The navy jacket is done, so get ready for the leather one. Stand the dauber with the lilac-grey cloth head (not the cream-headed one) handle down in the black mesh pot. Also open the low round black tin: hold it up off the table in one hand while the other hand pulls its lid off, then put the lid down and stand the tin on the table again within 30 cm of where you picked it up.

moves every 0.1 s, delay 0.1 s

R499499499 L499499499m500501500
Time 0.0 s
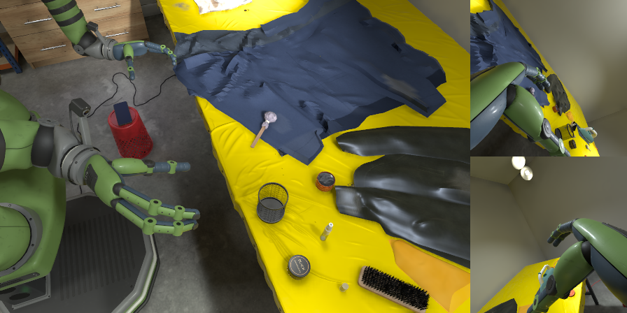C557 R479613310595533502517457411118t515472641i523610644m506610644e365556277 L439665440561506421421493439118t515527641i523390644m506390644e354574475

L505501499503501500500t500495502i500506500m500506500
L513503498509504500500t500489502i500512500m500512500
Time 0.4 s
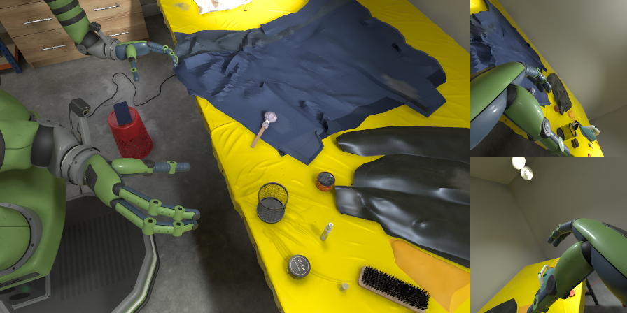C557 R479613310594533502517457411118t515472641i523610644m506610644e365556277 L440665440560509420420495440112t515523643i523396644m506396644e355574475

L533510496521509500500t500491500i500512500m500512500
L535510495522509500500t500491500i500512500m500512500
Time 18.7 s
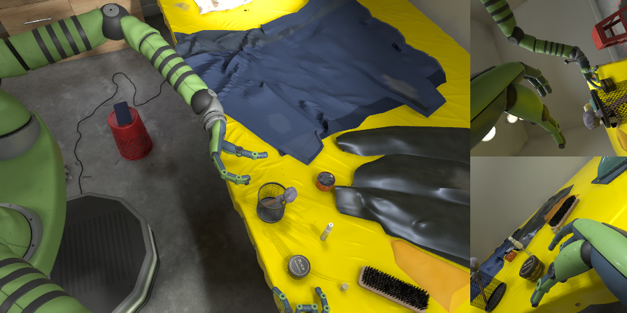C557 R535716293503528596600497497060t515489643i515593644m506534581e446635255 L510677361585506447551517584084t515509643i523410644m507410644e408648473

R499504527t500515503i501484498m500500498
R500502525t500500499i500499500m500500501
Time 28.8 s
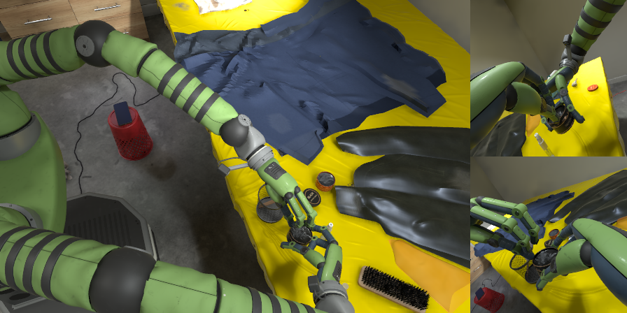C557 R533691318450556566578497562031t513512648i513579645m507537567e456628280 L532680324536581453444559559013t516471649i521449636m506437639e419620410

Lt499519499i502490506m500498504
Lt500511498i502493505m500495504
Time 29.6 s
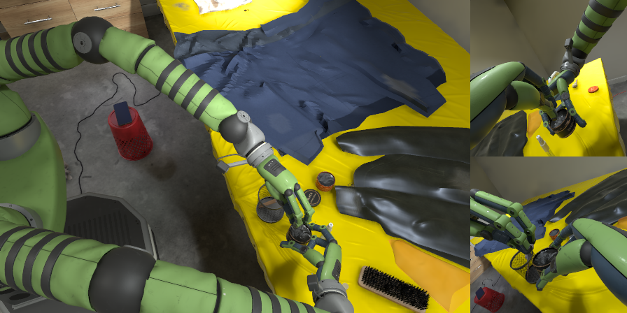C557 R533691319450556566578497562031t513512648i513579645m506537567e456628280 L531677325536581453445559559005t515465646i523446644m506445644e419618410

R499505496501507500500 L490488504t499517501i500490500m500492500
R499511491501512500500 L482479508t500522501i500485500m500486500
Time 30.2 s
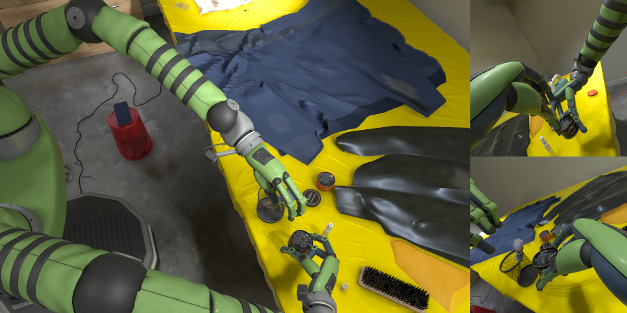C557 R534696315462554576588496547031t513512648i513579645m506537567e453623275 L524669328537580453445560558045t515489646i523429644m506429644e416610422

R499518491501514499500 L466489513499501498500e485478526
R499523491501514500500 L461490514499501497500e477461510
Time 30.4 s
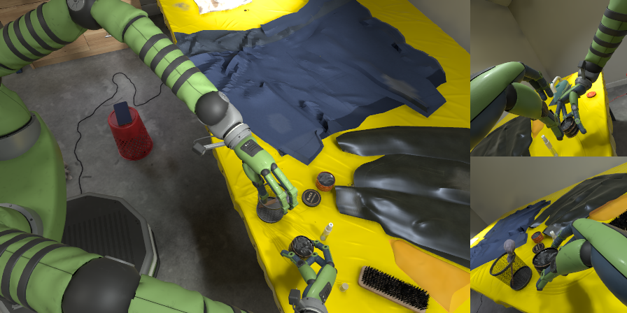C557 R535700314471553579593495537031t513512648i513579645m506537567e451621273 L518666331538579452446561558066t515500645i523419644m506418644e414608431

R499531490501515500500 L454488517499500497500
R500533491501513500500 L452487522499500497500
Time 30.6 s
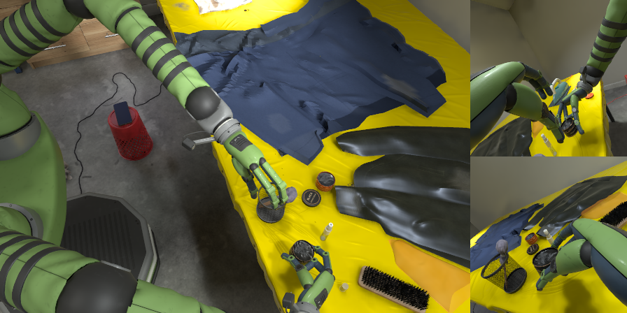C557 R535703312477552582595495530031t513512648i513579645m506537567e450620271 L512665333539578451447562558070t515502645i523417644m506417644e411602433

R500529494501511500500 L454488523499500497500
R500522497500507500500 L461490518499500497500
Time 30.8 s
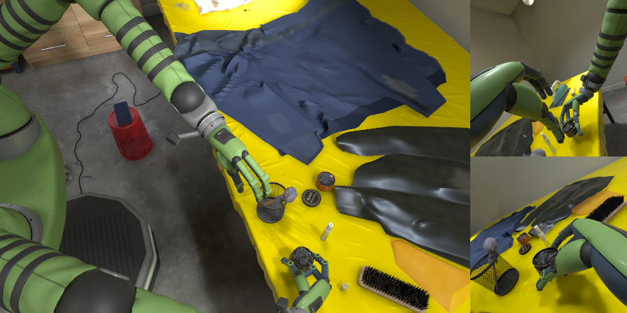C557 R536710310484552584598495521031t513512648i513579645m506537567e450622269 L504662337541577451449564557070t515502645i523417644m506417644e405593434

R499515499 L470493513499500498500
R499511499 L481495507
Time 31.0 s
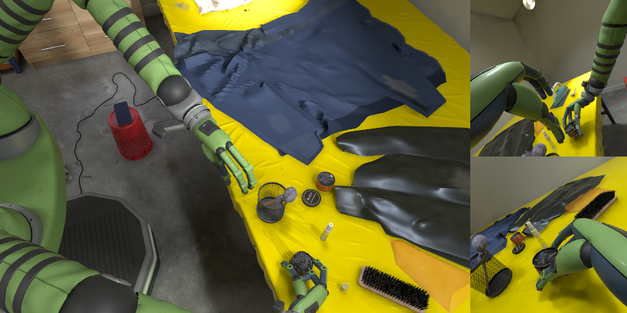C557 R536714310489551585599495516031t513512648i513579645m506537567e450624268 L497661341543576451450565557070t515502645i523417644m506417644e399587437

R499509499 L490498504
R499507500t502529499
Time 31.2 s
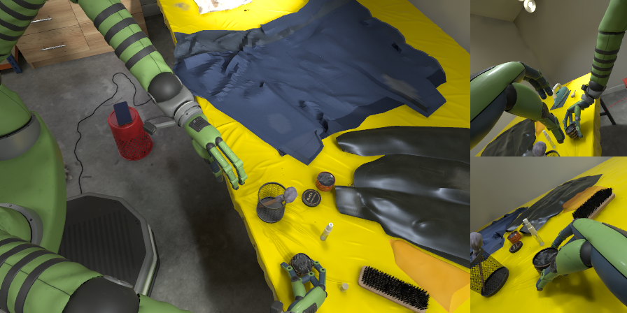C557 R536717310489552585599495515031t513512648i513579645m506537567e451625268 L493660342544575450450566556070t515502645i523417644m506417644e397584438

hold
hold
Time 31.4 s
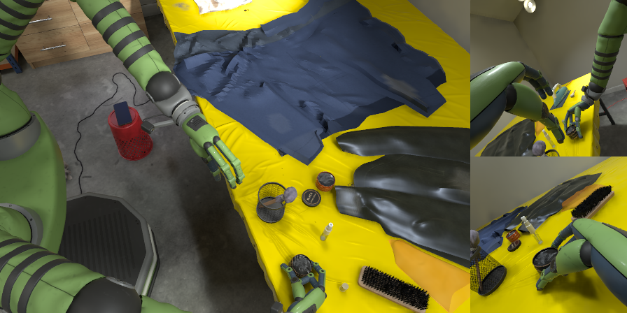C557 R536718309489552585599495515031t513512648i513579645m506537567e451627268 L492660342543575450450566556070t515502645i523417644m506417644e396584438

hold
Rt502527500i504463489
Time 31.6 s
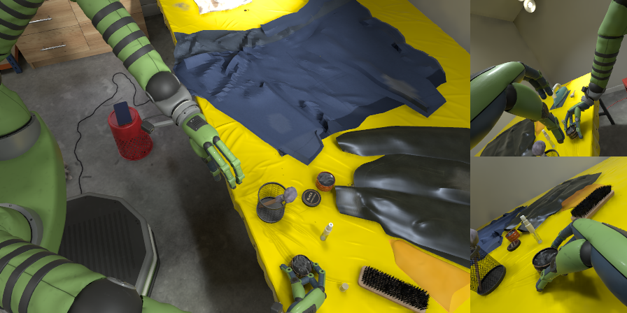C557 R536719309490552585599495515032t513511647i513579645m506537566e451627268 L492660342543575450450566556070t515502645i523417644m506417644e396584438

Rt501512501i502483497
Rt499500500i500501500
Rt500499500
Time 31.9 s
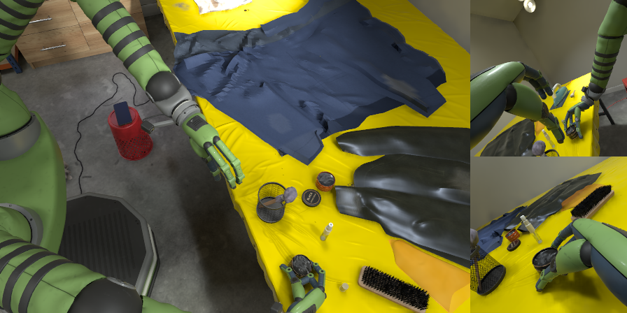C557 R536719309490552585599495515032t513511647i513579645m506537566e451627268 L492660342543575450450566556070t515502645i523417644m506417644e396584438

Rt500499500i500501500
Rt500498500i500501500
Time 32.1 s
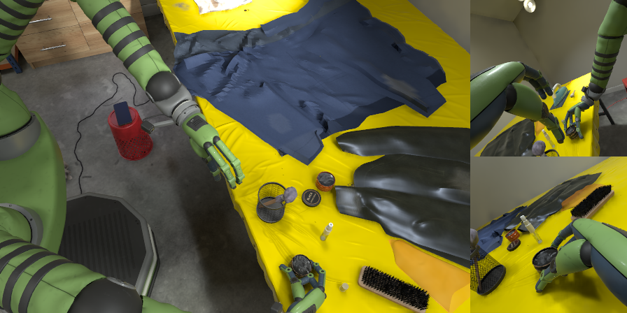C557 R536719309490552585599495515036t513509647i513582645m506536567e451627268 L492660342543575450450566556070t515502645i523417644m506417644e396584438

Rt500497500i500503500
Rt501488498i501507499m500501504
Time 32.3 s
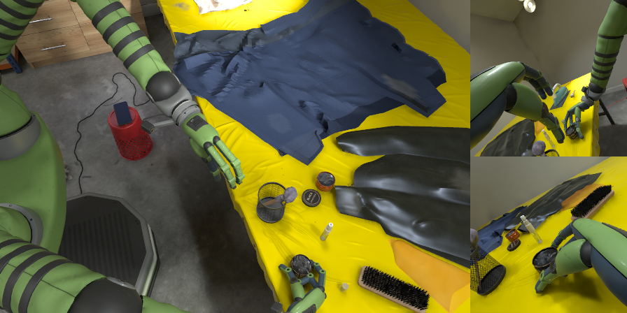C557 R536719309490552585599495515037t513508647i513582645m507536566e451627268 L492660342543575450450566556070t515502645i523417644m506417644e396584438

Rt501482495i501510498m500499506
Rt501487496i501506499m500497510
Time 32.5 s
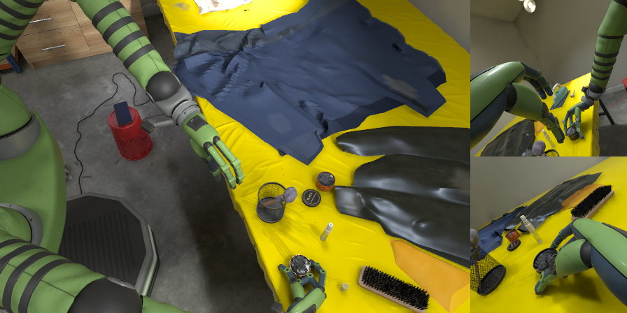C557 R536719309490552585599495515039t513506647i513584645m507536566e451627268 L492660342543575450450566556070t515502645i523417644m506417644e396584438

Rt501492498i501504500m500497510
R500496493t501494502i501506500m500499507
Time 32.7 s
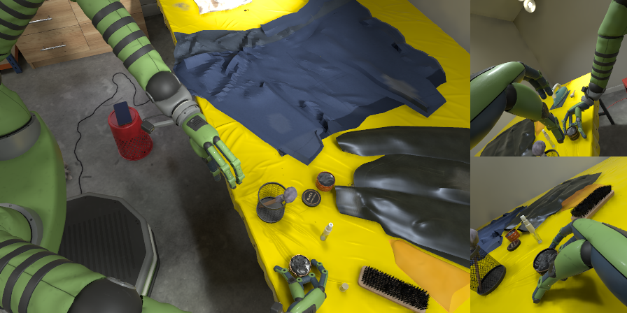C557 R536719309490552585599495515057t514492643i514592644m507535573e451627268 L492660342543575450450566556070t515502645i523417644m506417644e396584438

R502493481t501497501i500506500m500500504
R503487471t500494500i500505500
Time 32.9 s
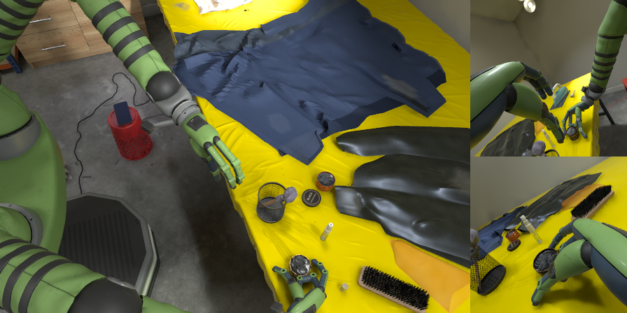C557 R536718309489552585599495515059t515490644i515594644m507533579e451627267 L492660342543575450450566556070t515502645i523417644m506417644e396584438

R504481466t500494498m500500501
R505471465t500495498
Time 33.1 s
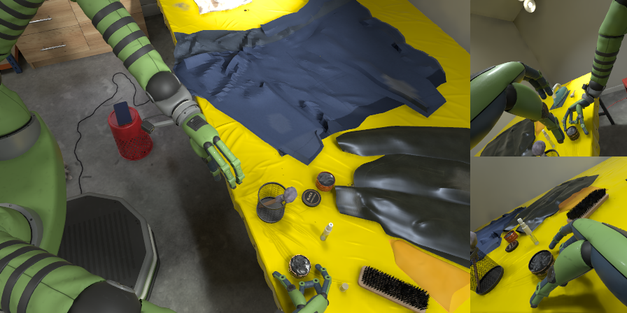C557 R537717304490552585599495515064t515487645i515598644m507533580e450627266 L492660342543575450450566556070t515502645i523417644m506417644e396584438

R505461464499501500500e491488488
R505453466499501501500
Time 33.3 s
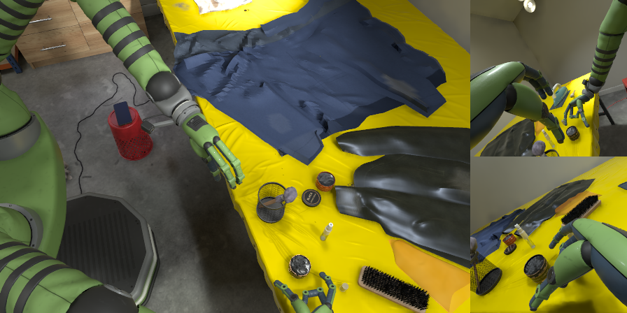C557 R538714300490552585599495515067t515484644i515598644m507533580e450627265 L492660342543575450450566556070t515502645i523417644m506417644e396584438

R504451469499500501500
R503457475t500500499
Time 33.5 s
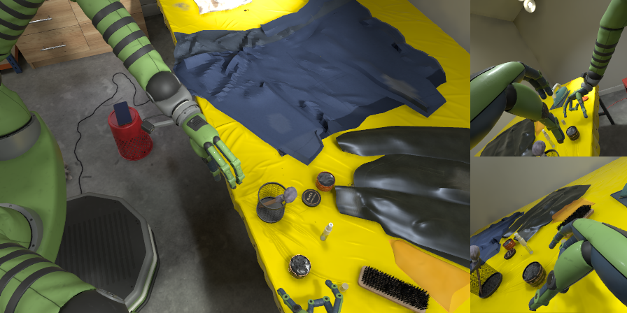C557 R539705292490552585599495514068t515483644i515598644m507534581e448623262 L492660342543575450450566556070t515502645i523417644m506417644e396584438

R502467481
R500480489t500501500
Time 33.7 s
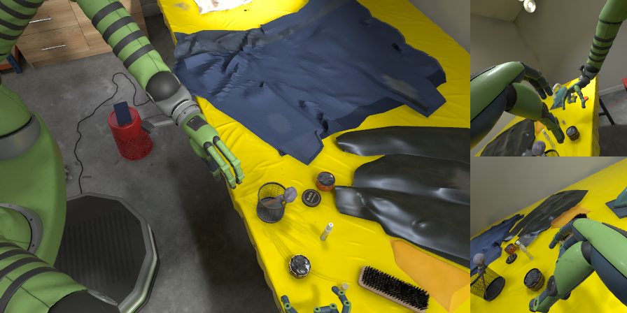C557 R540699288490553584599496515069t515482643i515598644m507534581e446620262 L492660342543575450450566556070t515502645i523417644m506417644e396584438

R500489495499500500500
R499495499
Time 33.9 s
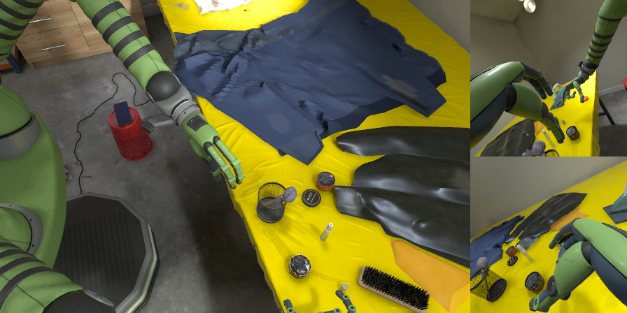C557 R540693284489553584599496515068t515483643i515598644m507534581e446619262 L492660342543575450450566556070t515502645i523417644m506417644e396584438

hold
R498499501500500500500
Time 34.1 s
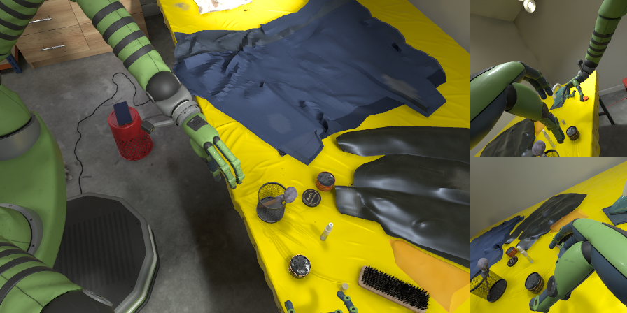C557 R540692284489553584599496515067t515484643i515598644m507534581e445618262 L492660342543575450450566556070t515502645i523417644m506417644e396584438

hold
hold
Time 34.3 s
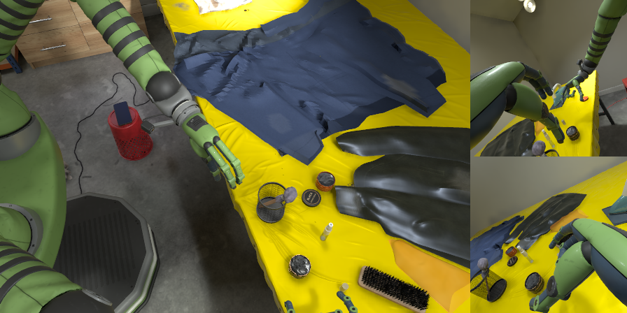C557 R540692284489553584599497515067t515484643i515598644m507534581e445618262 L492660342543575450450566556070t515502645i523417644m506417644e396584438

hold
hold
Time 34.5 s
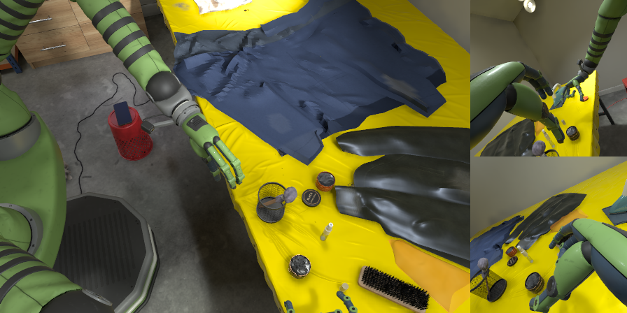C557 R540692284489553584599497515067t515484643i515598644m507534581e445618262 L492660342543575450450566556070t515502645i523417644m506417644e396584438

hold
hold
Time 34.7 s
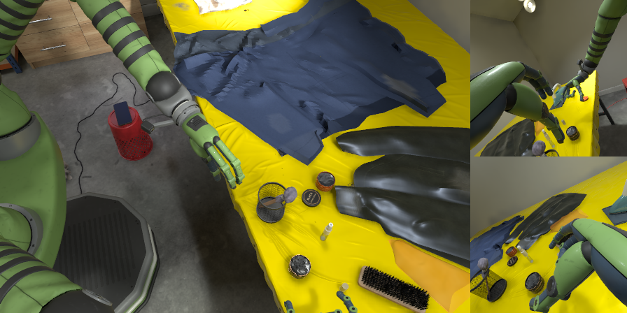C557 R540692284489553584599497515067t515484643i515598644m507534581e445618262 L492660342543575450450566556070t515502645i523417644m506417644e396584438

R499498500
hold
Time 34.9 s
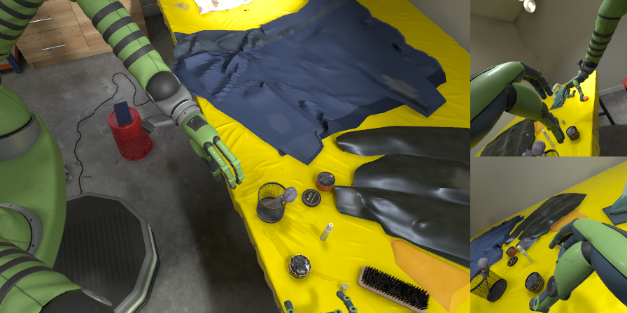C557 R540692284489553584599497515067t515484643i515598644m507534581e445618262 L492660342543575450450566556070t515502645i523417644m506417644e396584438

hold
hold
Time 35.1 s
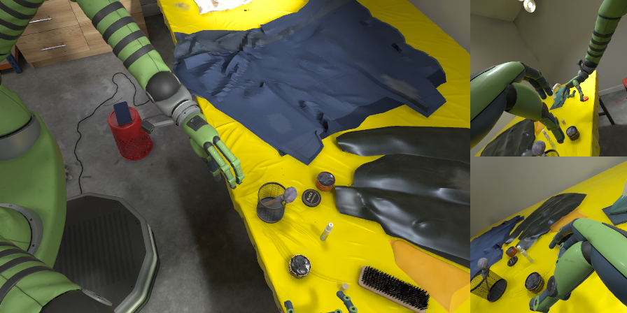C557 R540692284489553584599497515067t515484643i515598644m507534581e445618262 L492660342543575450450566556070t515502645i523417644m506417644e396584438

done
